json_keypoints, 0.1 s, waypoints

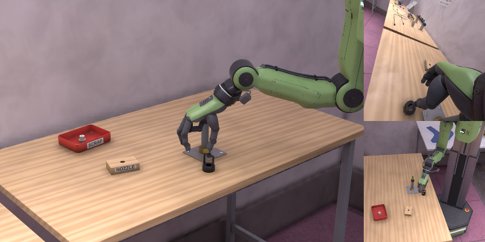R 483 -168 875, 5 0 -100, 100 -4 5, 42, tips 15 18 125, 24 76 126, 6 76 125, -10 40 66. Base. Camera 634 1298 1528, -7 -93 -37, -100 7 0
{"arm": {"points": [476.2, -168.1, 995.2, 451.4, -167.0, 873.8, 513.6, -169.5, 877.0], "thumb": [14.8, 18.2, 124.7], "index": [24.0, 75.6, 125.7], "middle": [6.2, 75.6, 125.4], "ring": [-10.3, 40.4, 65.8]}, "base": [0.0, 0.0, 0.000]}

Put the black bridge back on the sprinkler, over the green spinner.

{"arm": {"points": [461.1, -167.1, 995.0, 436.8, -166.2, 873.5, 498.1, -168.9, 876.8], "thumb": [15.0, 18.3, 124.7], "index": [23.9, 75.7, 125.7], "ring": [-10.3, 40.3, 65.3]}}
